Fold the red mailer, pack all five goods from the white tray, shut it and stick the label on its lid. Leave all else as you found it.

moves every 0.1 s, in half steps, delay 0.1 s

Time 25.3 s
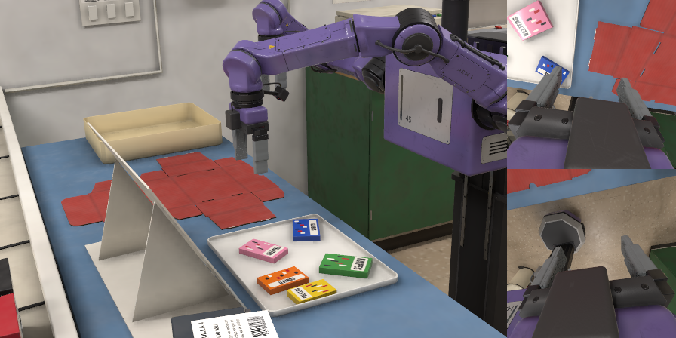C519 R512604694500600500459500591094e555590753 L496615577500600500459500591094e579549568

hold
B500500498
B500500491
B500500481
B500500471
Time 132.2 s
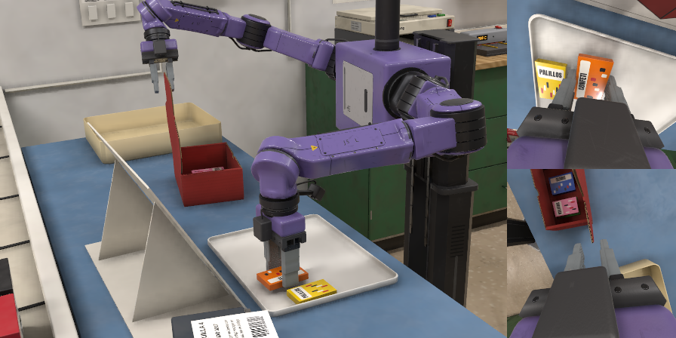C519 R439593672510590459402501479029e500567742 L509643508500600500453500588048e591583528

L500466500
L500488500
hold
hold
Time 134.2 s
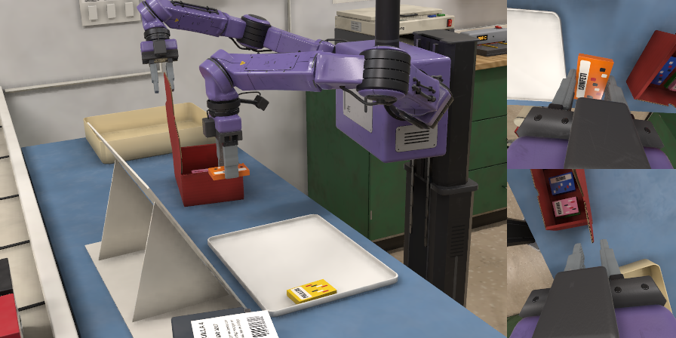C519 R439593672510591459402501479029e500567742 L483618582500600500473500596048e558560545

L466496625e433484569
L466498625503504501500e436488575
L466502625501504502500e437492581
L468512619501504502500e441500581
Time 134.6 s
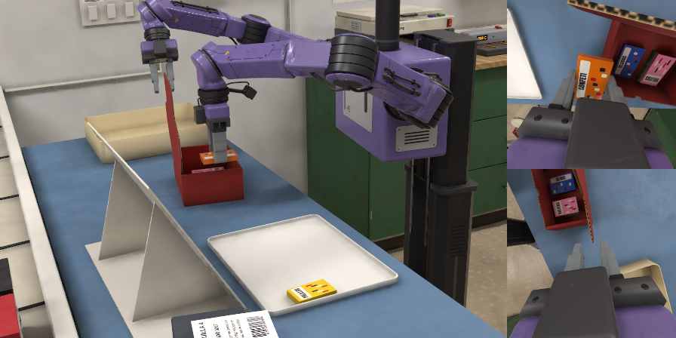C519 R440593672510591459402501479029e500567742 L477618605500600500476500597048e545556558

L476548593501504502500e450518562
L483584561e458536538
L490614529e467550514
L495618509e474552501
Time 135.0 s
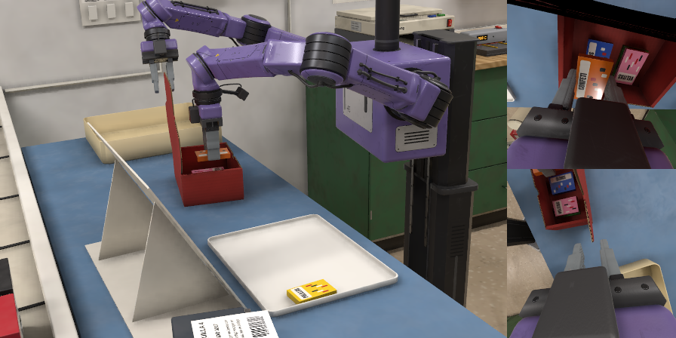C519 R440593673510590458402501479029e500567742 L472626624500600499478501598048e535559570

L497588499
L499550498
L500518500
L503506501500500500512
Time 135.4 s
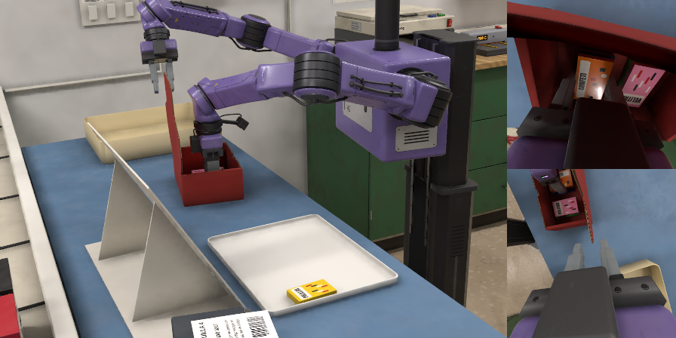C519 R439593672510591459402501479029e500567742 L471643625500600500478500598048e532566571

hold
hold
hold
hold
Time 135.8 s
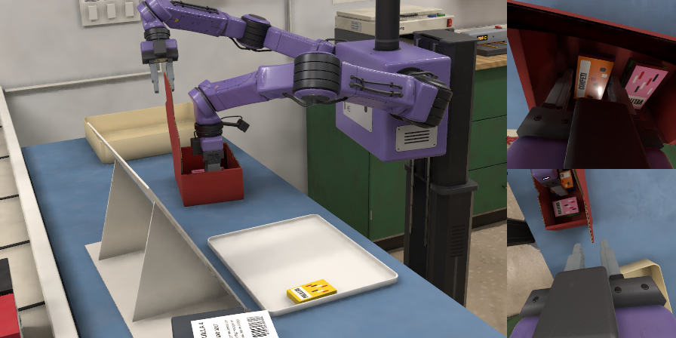C519 R439593672510590459402501479029e500567742 L471644625500600500478500598060e532567571

L500500500
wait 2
L500456500
L501412497e515462499
L502382495e523452498
L506386484500496500509e526454494
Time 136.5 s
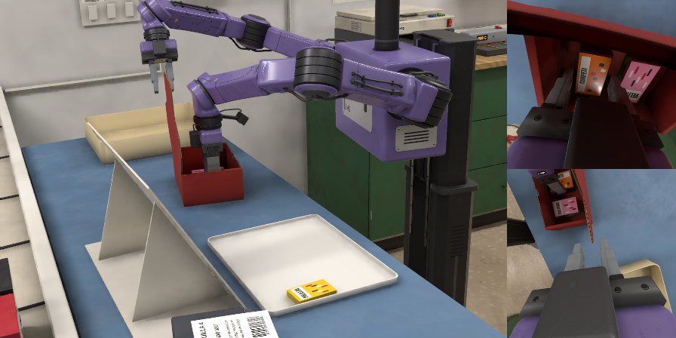C519 R439593672510590459402501479029e500567742 L471636625500600500478500598060e533563571

L513412452499486498500e536462474
L520444417499478498517e547472451
L529476393499472498500e556486431
L533492383500468500508e560494427
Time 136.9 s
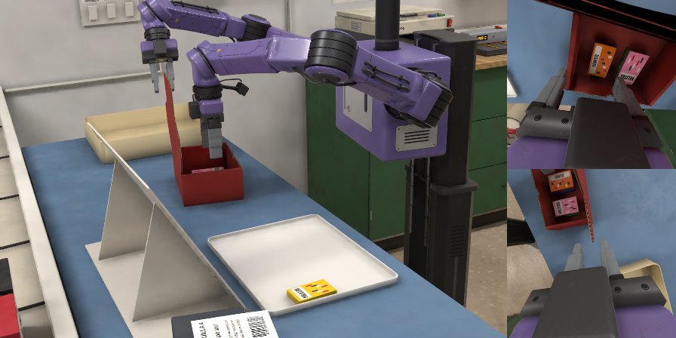C519 R439593673510590458402501479029e500567742 L473619617500600500471500596079e540556566

L534502380500468500500e562500431
L533502383499468498506e563504437
L534504384499466498500e563508441
L536504385499462498500e565512445
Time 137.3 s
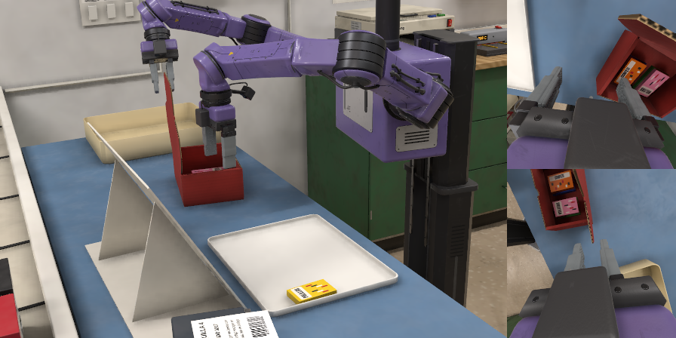C519 R440593672510590459402501479029e500567742 L479618598499600501454499589093e552555552

L542506385499456498500e570514447
L548508386499452498500e572514452
L550510387499450498500e572516457
L550510387499448498500e571524459
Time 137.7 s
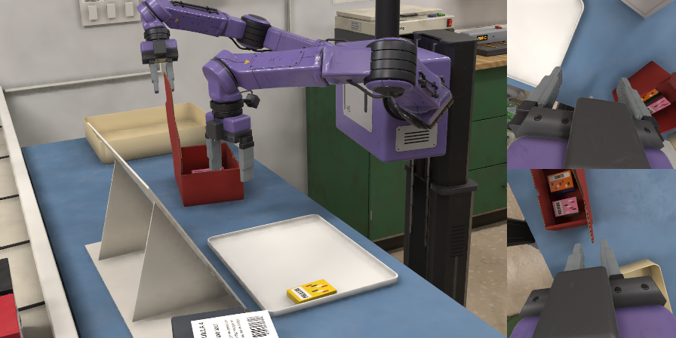C519 R439593672510590459402501479029e500567742 L487619573499600501430499571093e565558542

L551510389499448498500e569530463
L551510389499448498500
L551510389499448498500
L551510389499448498500
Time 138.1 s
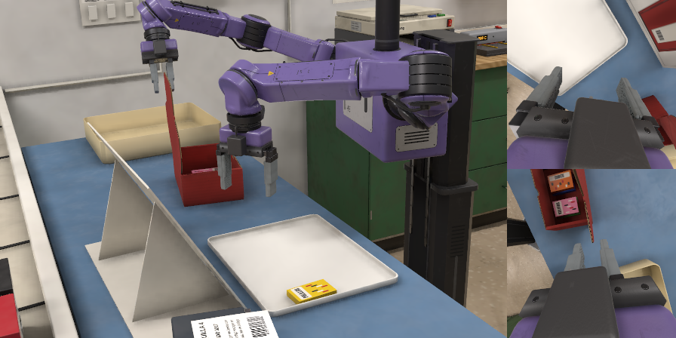C519 R439593672510590459402501479029e500567742 L496620552500600501410499544093e579563535

L551510389499448498500
L549510388497446499500e551544482
L550510387497446499500
L551510389499448498500
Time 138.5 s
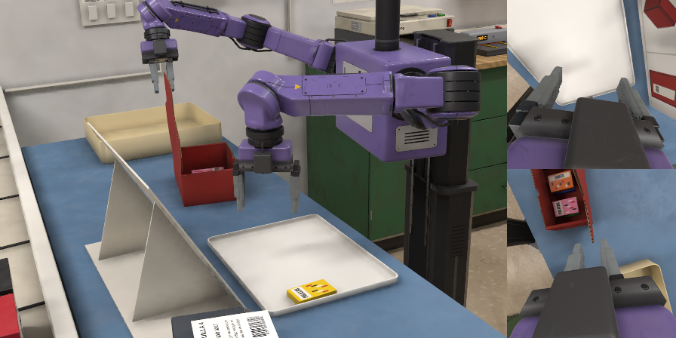C519 R440593672510590459402501479029e500567742 L506622532499600501401499511093e590570531

L551510389499448498500
L551510389499448498500
L551510389497448499500
L548510395497450499500
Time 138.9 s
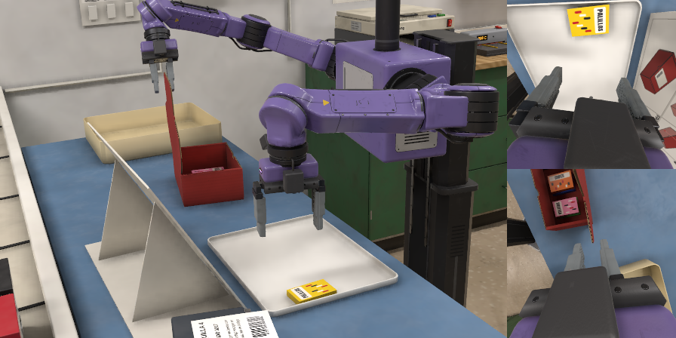C519 R440593672510590459402501479029e500567742 L515623511500600501403500477093e597577529

L533508429499466498500
L517504465
hold
hold
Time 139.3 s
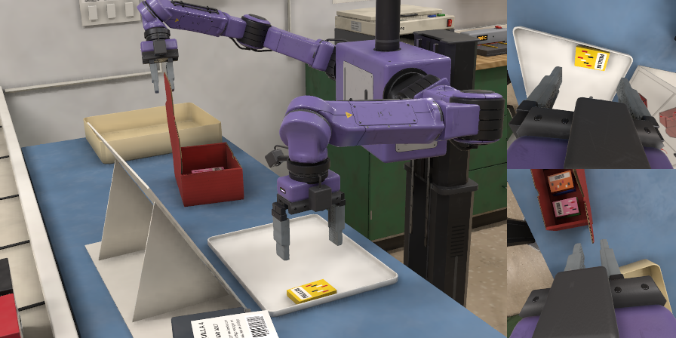C519 R440593672510591459402501479029e500567742 L521625497500600501410500456093e598579529

hold
hold
L500538500498500501497
L500574500
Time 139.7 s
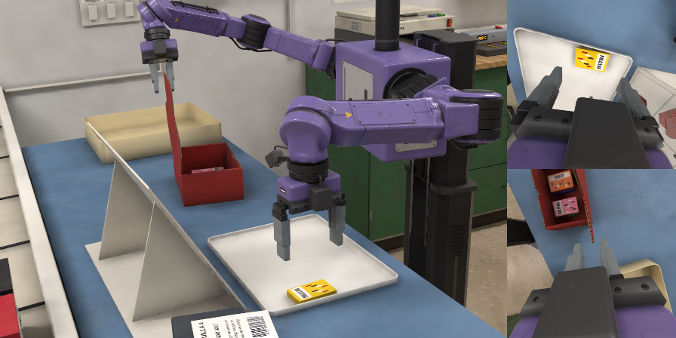C519 R440593672510590459402501479029e500567742 L522625496500600500411500455093e598579529

L502600499
L501596497
L502574499
L501544502
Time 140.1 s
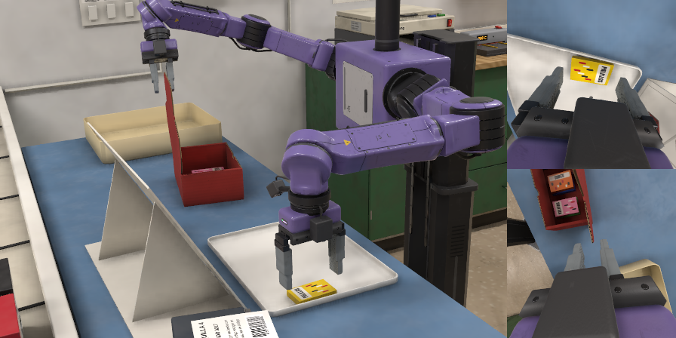C519 R440593672510591459402501479029e500567742 L522641496500600500411500455090e599583528

L501518502
hold
hold
L500500500500500500477
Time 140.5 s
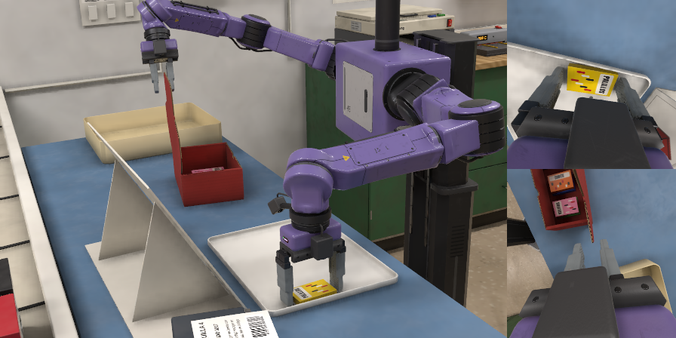C519 R440593672510590459402501479029e500567742 L522647496500600500411500455090e599584528

hold
L500498500
hold
hold
hold
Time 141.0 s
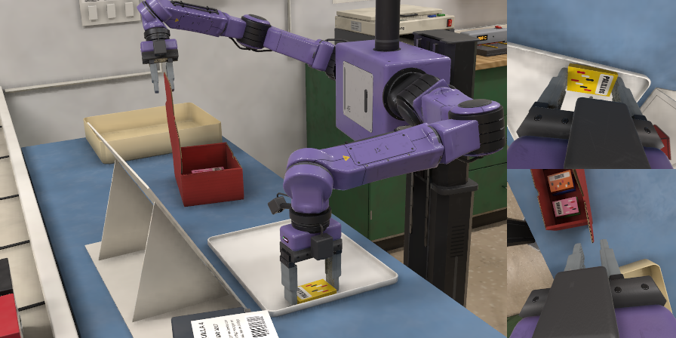C519 R440593672510590459402501479029e500567742 L522647496500600500411500455074e599584528

L500498500500500500490
L500488500
L500474500
L500452500
L501440502
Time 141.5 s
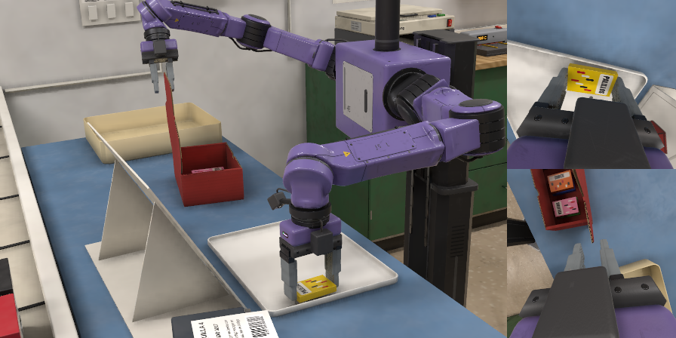C519 R439593672510590459402501479029e500567742 L522644496500600500411500455073e599584528

L501452502
hold
hold
hold
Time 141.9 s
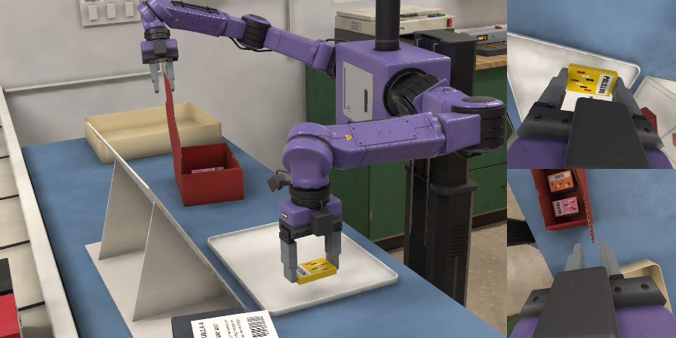C519 R440593672510590459402501479029e500567742 L522636496500600500411500455073e600583528

L482478537500516500500
L465456576500530500500e489486501
L453442602500540500500
L453446606500542500500
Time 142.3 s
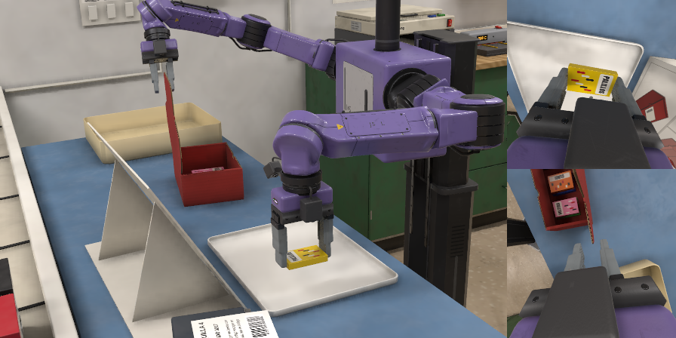C519 R440593672510591459402501479029e500567742 L518631505500600499406500467073e599581528

L451456607500546500500
L450468610503550501500
L450480613503556501500
L449486615503558501500
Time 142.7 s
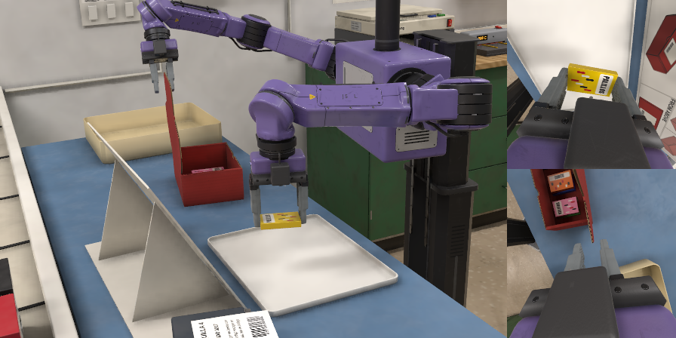C519 R440593672510591459402501479029e500567742 L510624523500600499400500492073e593573530

L448490618502560499500e444460518
L448490618502560499500e439464520
L447492616502560499500e434466525
L447490616501560502500e431468528
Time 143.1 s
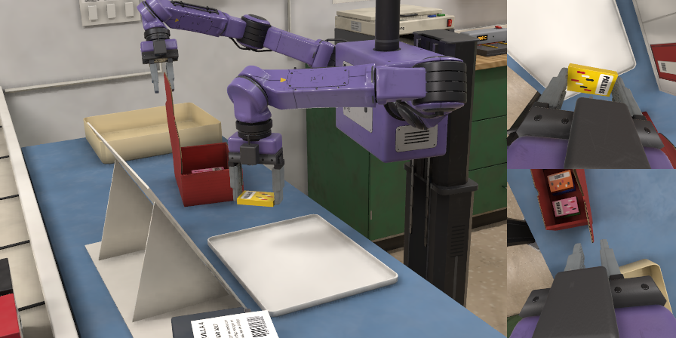C519 R439593672510591459402501479029e500567742 L499621547500600500407501536073e583565533

L447492616501560502500e430472534
L449490615501558502500e428474539
L449492617503558501500e425480542
L450492619503554501500e425484547
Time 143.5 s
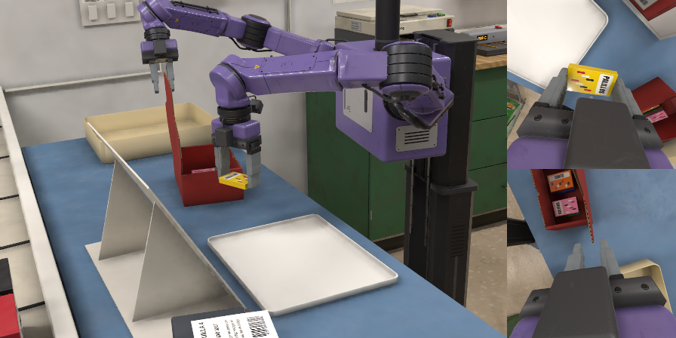C519 R440593672510591459402501479029e500567742 L489619569500600499427501568073e569559540

L453494620503548501500e426486553
L458496622501538502500e430486558
L463496622501532502500e432488561
L466498625501528502500e434492567
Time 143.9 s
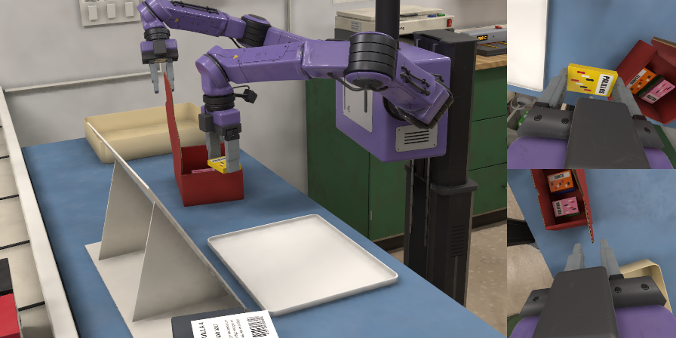C519 R439593672510591459402501479029e500567742 L480618592500600500450500587073e555555550

L468498624503526501500e436496570
L468500624501524502500e439500576
L467500622501524502500e441504581
L469506621501522502500e443510585
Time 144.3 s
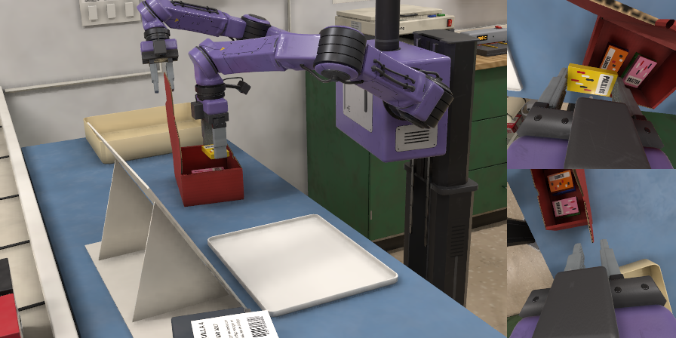C519 R439593672510591459402501479029e500567742 L474618615500600500466500594073e543554563

L472532604503520501500e449524573
L479566581501516502500e456536556
L487600546e465548530
L493612519501504502500e474550510
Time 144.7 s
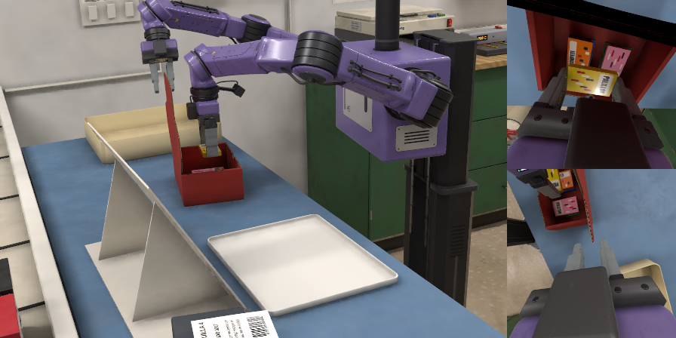C519 R440593673510590459402501479029e500567742 L470626634500600500477500597073e533558577

L498588501e484538499
L501550497e490522498
L502518499
L501506502500500500512
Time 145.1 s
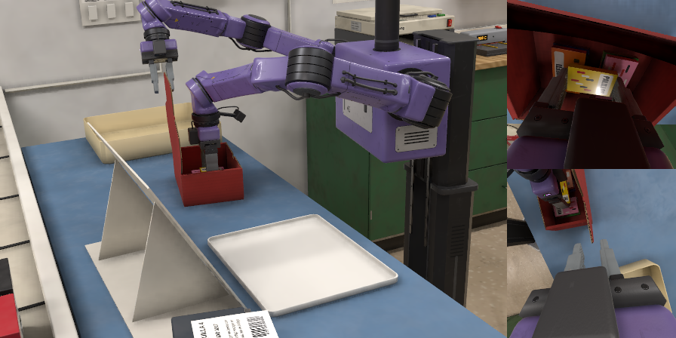C519 R439593672510591459402501479029e500567742 L469640635500600500478500598073e529565579

hold
L499500498
hold
hold
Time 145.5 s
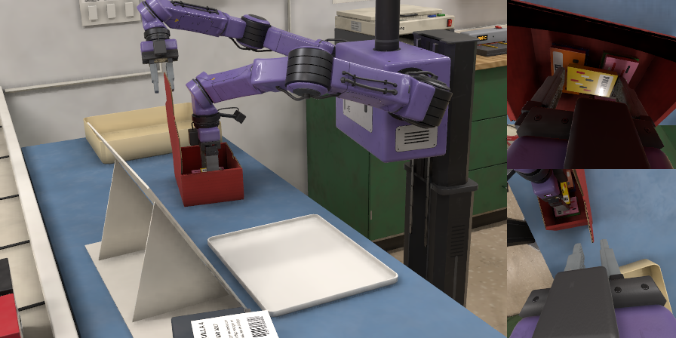C519 R439593672510590459402501479029e500567742 L469641635500600500478500598085e529566579

hold
L500454500
L499408498500502500496e519460498
L499378489502510504500e525452488
L504382476504522505488e530462470
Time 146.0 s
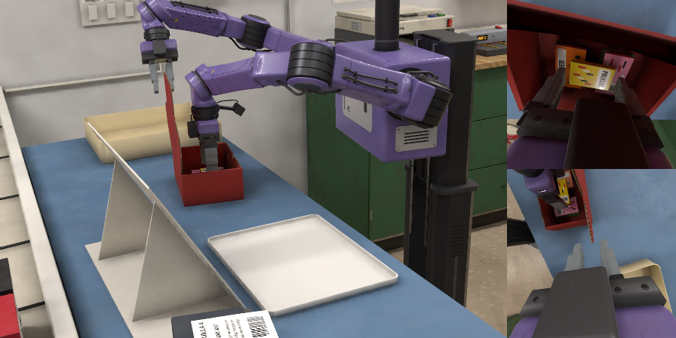C519 R439593672510590459402501479029e500567742 L469633635500600500479500598081e530562579

L508400452507540510500e539478442
L509422431510558515489e545498417
L510440418513570518500e549516403
L511446415513574518488e548526406
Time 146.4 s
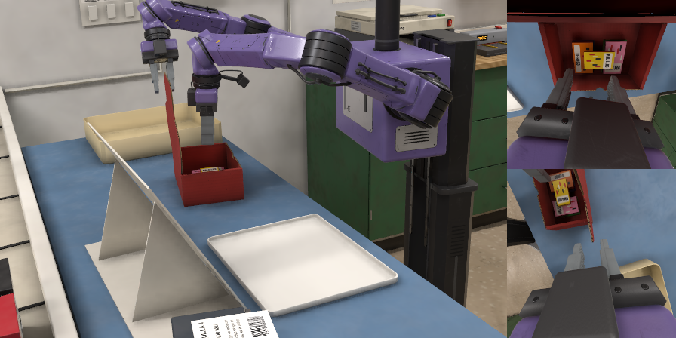C519 R440593673510590459402501479029e500567742 L470613627494600505502495600058e537557569

L513450416513574518500e548534415
L512450419511574519489e547536427
L510452420511574519500e542536440
L504454420511574519495e533536453
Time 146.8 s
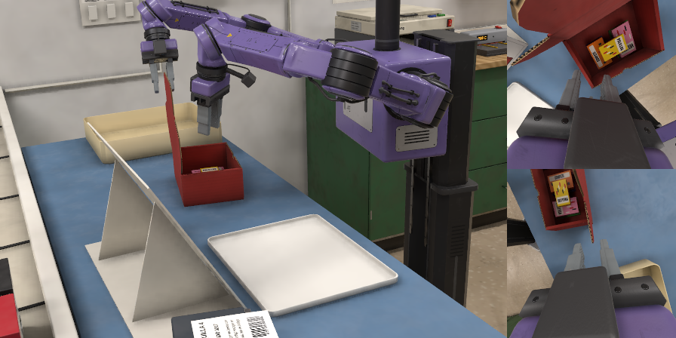C519 R440593672510590459402501479029e500567742 L472603611487597519550490586035e547563552

L484462424513574518500
L458470427513572518500
L428480432510572517500
L414488441510566517500
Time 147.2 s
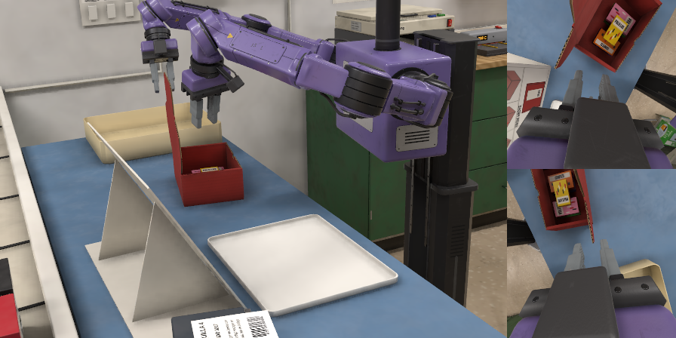C519 R440593672510591459402501479029e500567742 L470595596488593534586493551030e550569546

L436498464506544513500
hold
L496500500499504503500
L503498501
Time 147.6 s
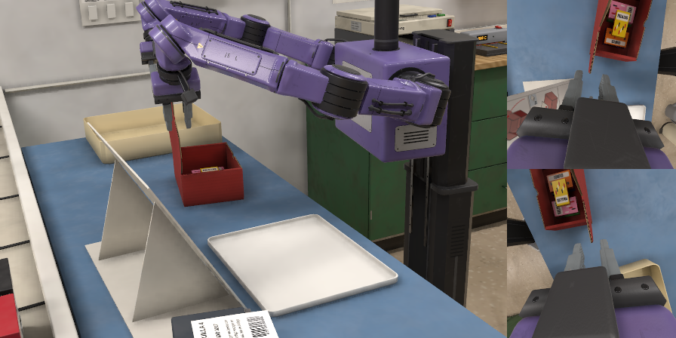C519 R439594672510590459402501479029e500567742 L458594588493590542598498522030e541571554

hold
hold
hold
hold
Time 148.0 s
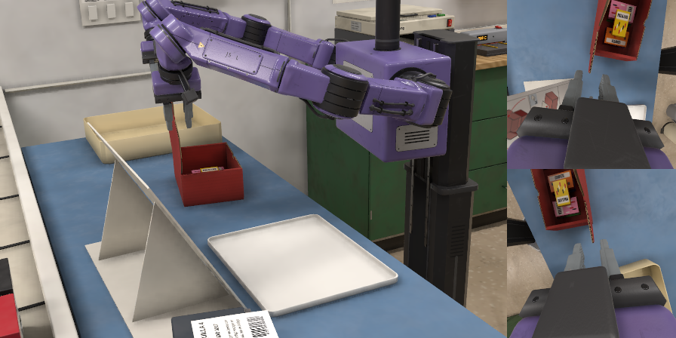C519 R440593672510590459402501479029e500567742 L458593588492591542598499522030e541571554

L501498502
hold
hold
hold
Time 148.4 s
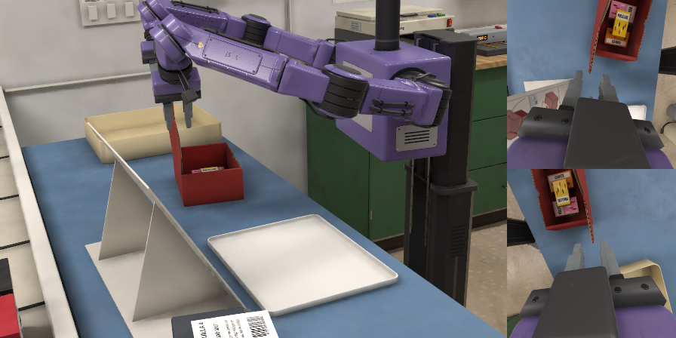C519 R440593672510590459402501479029e500567742 L458593588492591542598499522030e541571554

R502522490 L498524510e502520495
R506544480 L498546519e502530490
R506556475 L496556524e500530491
R503550479 L495548522501500502500e498524492
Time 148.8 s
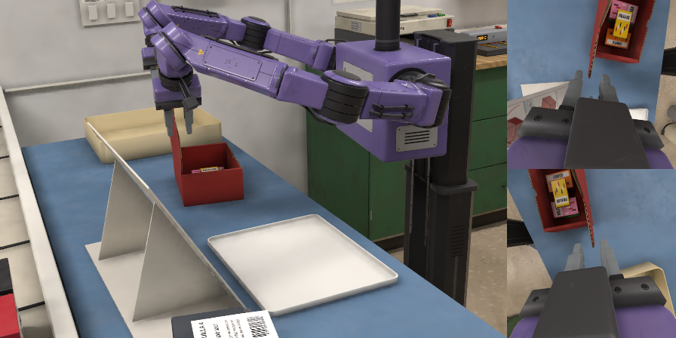C519 R440599670510591459402501479029e499568743 L458599591492591542598499522030e541573553

R503532488 L498530514
R503512496501500502471 L501512506500500500470
hold
L500500500500500500500
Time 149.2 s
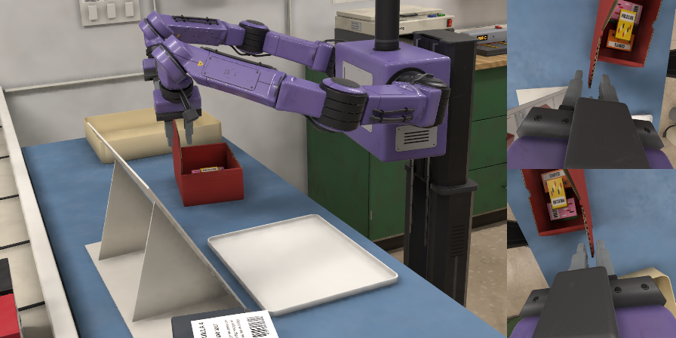C519 R441604668510591459402501478004e498571743 L457604593492591542598499522016e541577552

hold
R503500501500504500500 L503500501500496500500
R514500502500528500500 L513500505500470500500
R528498502502558499500 L527498509500442500500
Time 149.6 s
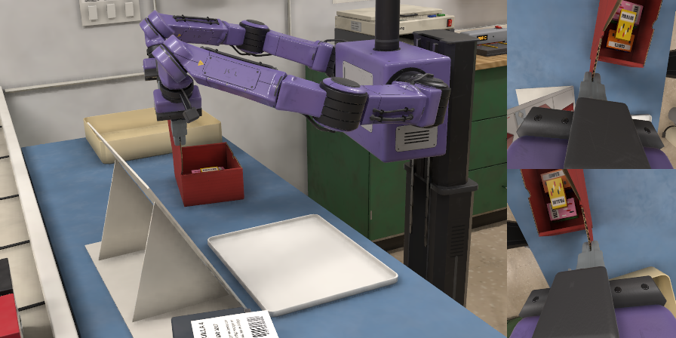C519 R441604668508591459402500481002e499571743 L457604593491591541597499524002e541577552

R541498498502582499500e537480564 L537498518498418501500e563488446
R547498491502592499500e537472553 L539498526500408500500e558480459
R548498484500598500500e533462531 L536498534499400498500e542468478
R546500476499602498500e527446505 L531500541499398498500e523454498
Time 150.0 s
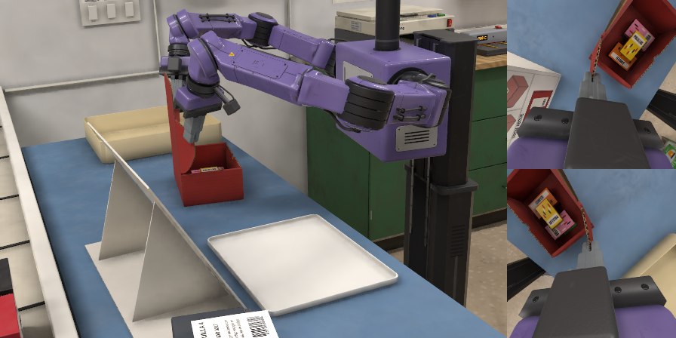C519 R448604667486591461406500534002e505567754 L464604597470591530571500571002e552574543

R541500469499604498500e518434474 L524500546499398498500e501444520
R536500463499602498500e512424446 L516500548500400500500e486434540
R527500463500592500500e510428429 L508500545500408500500e474434552
R521502466499578503500 L503502539500422504500e472440558
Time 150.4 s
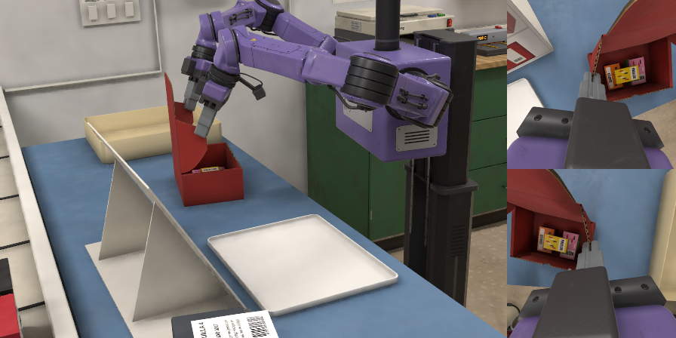C519 R456604661464591479449500586002e509555751 L468604605458591504510500600002e554564546

R518504474495558509500 L504504531500442509500e483456544
R519510484494540516500 L509508523500460518500e494470525
R527518496490522529500 L523518516495478531500e513486498
R535528503488508544500 L535528512490490545500e523496483
